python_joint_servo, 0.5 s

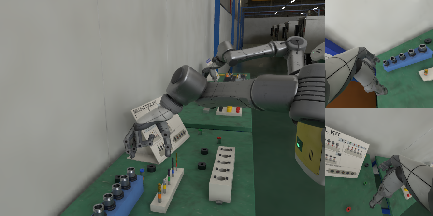R joints 45 132 -44 122 88 -65 71, 432 -624 330, -1 0 -100, 66 -75 0, 104, tips 9 -10 133, 25 112 135, 7 113 135, -11 113 131. L joints 112 74 -98 117 78 -65 74, 661 237 294, 0 0 -100, -100 -4 0, 86, tips 10 0 134, 25 -104 137, 6 -102 135, -11 -43 72. Torso joints 687. Base. Camera 553 1002 627, 9 -96 -25, -100 -9 -2
right.servo_j([0.793, 2.301, -0.765, 2.137, 1.542, -1.137, 1.245])
right.gripper.move(0.104)
right.move_thumb(0.009, -0.010, 0.133)
right.move_index(0.025, 0.112, 0.135)
right.move_middle(0.007, 0.113, 0.135)
right.move_ring(-0.011, 0.113, 0.131)
left.servo_j([1.953, 1.294, -1.709, 2.047, 1.361, -1.128, 1.287])
left.gripper.move(0.086)
left.move_thumb(0.010, 0.000, 0.134)
left.move_index(0.025, -0.104, 0.137)
left.move_middle(0.006, -0.102, 0.135)
left.move_ring(-0.011, -0.043, 0.072)
torso.move(0.687)
base.move(0.000, 0.000, 0.000)

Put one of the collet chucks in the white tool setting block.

right.servo_j([0.794, 2.303, -0.765, 2.136, 1.545, -1.137, 1.243])
left.servo_j([1.888, 0.984, -1.727, 1.887, 1.251, -1.139, 1.510])
left.gripper.move(0.079)
left.move_thumb(0.012, -0.008, 0.134)
left.move_index(0.025, -0.113, 0.135)
left.move_middle(0.006, -0.092, 0.135)
left.move_ring(-0.010, -0.043, 0.072)
torso.move(0.686)
